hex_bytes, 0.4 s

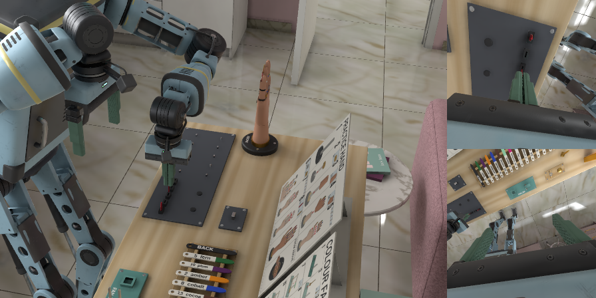R -212 671 1035, 0 100 0, -39 0 -92, 110. L -109 1046 1393, 0 100 1, -98 0 21, 1. Base. Camera 1100, 2 56 83, 100 -3 0

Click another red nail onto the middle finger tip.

80080080080080080000053866356E800800800FFC800800800
